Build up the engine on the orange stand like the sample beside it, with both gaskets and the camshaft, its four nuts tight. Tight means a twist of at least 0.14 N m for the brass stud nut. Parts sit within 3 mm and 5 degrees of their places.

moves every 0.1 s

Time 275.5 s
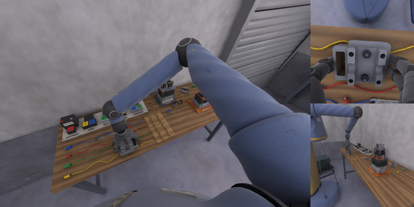C548 R454693329500600500409499459120t500427677i515569678m485569678e538557374 E496547

R504478502500494500500
R510473505500490500500
R521472512500485500500
R532473519500480500500
R541473524500475500500e546468500
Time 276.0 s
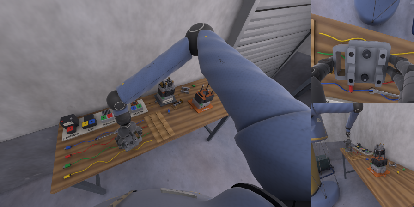C548 R463680335499600500421500438120t500427677i515569678m485569678e549543375 E496547

R546473527500472500500e551465497
R547474527500471500500e556467495
R548475527499471499500e556471492
R548476529500472499500e555471489
R549477528500471500500e554473485
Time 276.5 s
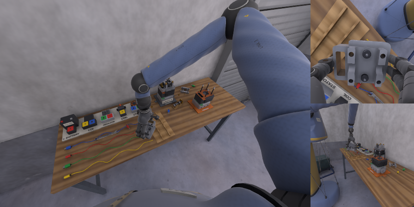C548 R486669349500600500460500408120t500427677i515569678m485569678e579526372 E496547

R549477528500471500500e554474483
R549478528500471499500e552476481
R548478529500471500500e550479479
R548478529500471500500e547480477
R549478529500472499500e545480476
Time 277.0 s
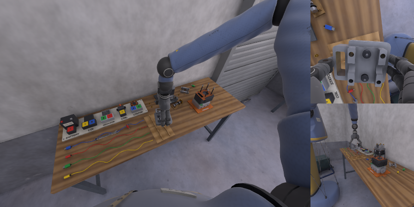C548 R516657367500600500521500402120t500427677i515569678m485569678e607512361 E496547

R550479528500471499500e542483475
R549480528500471500500e539485475
R549480529501471500500e539492475
R549480529501471500500e547513476
R550481529500471499500e549522477
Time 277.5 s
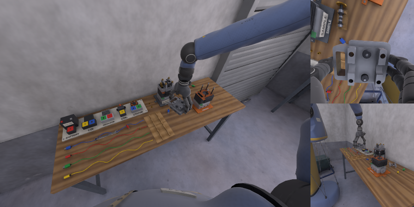C548 R544647384500600500570500429120t500427677i515569678m485569678e632508347 E496547

R551481529500471499500e538510477
R550481529500471499500e526496478
R549480529501471500500e519492480
R548481529501471500500e517492482
R549483528501471499500e517500485
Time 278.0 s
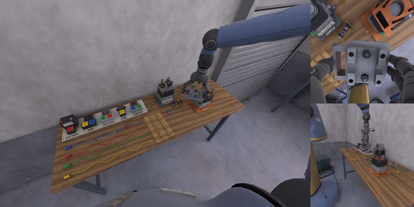C548 R569640398499600500596501471120t500427677i515569678m485569678e647508334 E496547

R549484528501472499500e517509488
R549485528500473499500
R547485528500473499500
R540487524501476499500e507507496
R532490519501480499500e507512498
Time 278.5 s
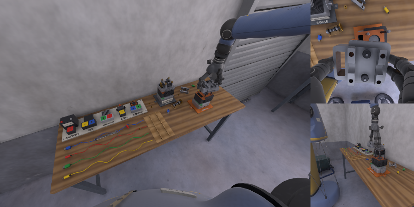C548 R598632416499600500596501528120t500427677i515569678m485569678e654510328 E496547

R523496513501487499500e501507502
R514498508501492499500
R505498503
hold
hold
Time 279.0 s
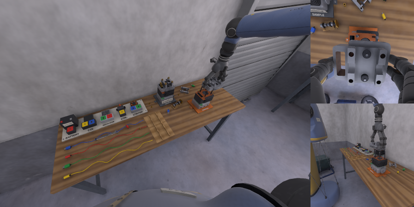C548 R606633420500600500591500542120t500427677i515569678m485569678e655511328 E496547

hold
R497496505
R495497513
R493499516
R493501515
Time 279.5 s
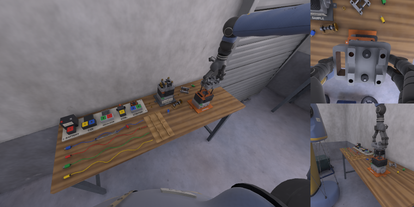C548 R605633424500600500591500541120t500427677i515569678m485569678e651512332 E496547

R495504509
R498506502
R500506498
R499504498
hold
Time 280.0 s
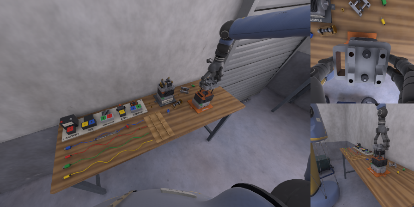C548 R604637428500600500591500541120t500427677i515569678m485569678e649514335 E496547

hold
hold
hold
hold
R500497498
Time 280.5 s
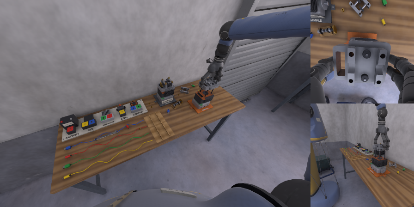C548 R603638428500600500591500541120t500427677i515569678m485569678e649514335 E496547

R500498498500501501500
R499498499
R499498499
R499499499
R499500498
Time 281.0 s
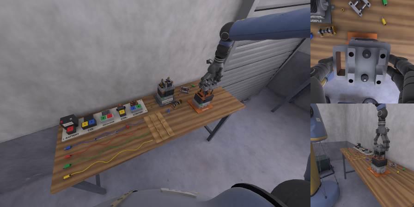C548 R604639428499600500591501541120t500427677i515569678m485569678e650515335 E496547

R499501498
R499501499
R499500499
hold
hold
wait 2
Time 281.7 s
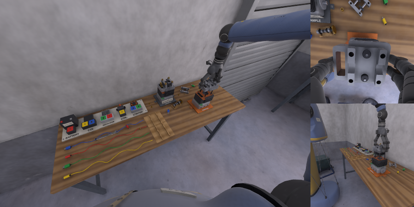C548 R603641428499600500591501541120t500427677i515569678m485569678e650516335 E496547

R499504499
R499513499
R499521499
R499524499e503527506
R499523498
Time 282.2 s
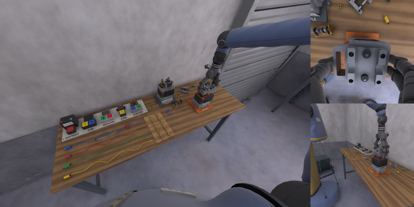C548 R604651428499600500591501541120t500427677i515569678m485569678e650523337 E496547

R499518498
R498511498
R499505498
R499501499
R499499499
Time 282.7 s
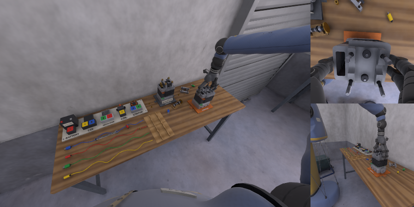C548 R603659428499600500591501541120t500427677i515569678m485569678e650528338 E496547

R499499499
hold
hold
R499500499t500517502i500487501m500487501
Rt500501500i500500501m500500501
R500499499t500498500i500501500m500501500
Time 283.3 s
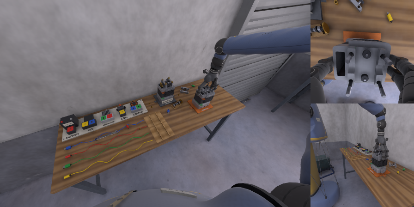C548 R604659428500600501591500541121t500426677i515570678m485570678e650528339 E496547

R500498499t500497500i500502500m500502500
Rt500497500i500503500m500503500
R499496498t500494500i500508500m500508500
R499489498t500493500i500510500m500510500
R499482499t500495500
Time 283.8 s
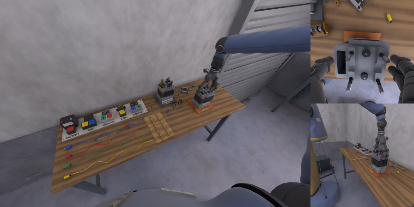C548 R604656428499600501591501541140t500417677i515579678m485579678e651527338 E496547

R498477501501499500500
R495475503
R489472508501499500500t500501500
R482470512501498500500
R472471514502497500500
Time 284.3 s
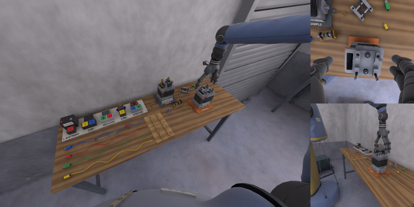C548 R598642433499600503590500543142t500417677i515582678m485582678e649521338 E496547

R463475513502497500500
R457484508502497500500e479494515
R453493505503497501500e479496515
R450503501503497501500
R449512497503497501500
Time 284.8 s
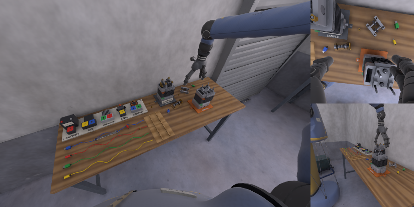C548 R573638436498600507588499548142t500417677i515582678m485582678e638517346 E496547

R452521494503497501500
R457528491503497501500
R463535489503496502500
R469542486503496502500
R477547484503497502500e495527509
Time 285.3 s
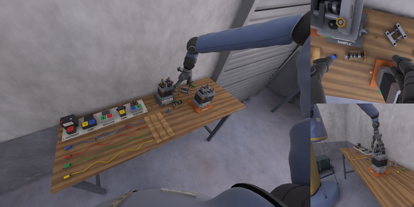C548 R553658431495599512584498554142t500417677i515582678m485582678e631527353 E496547

R484548483503497502500
R492545484503497501500
R498540486503497501500
R501530490
R501519493501499501500
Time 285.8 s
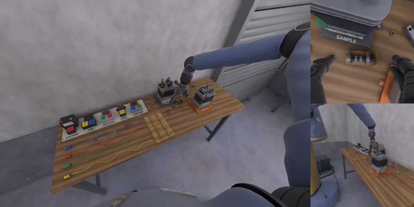C548 R550680425493599516582497557142t500417677i515582678m485582678e631539355 E496547

R500508496
R500501498
hold
hold
R499499499t500504500i500496500m500496500
R500501499501500500500t500512500i500489500m500489500
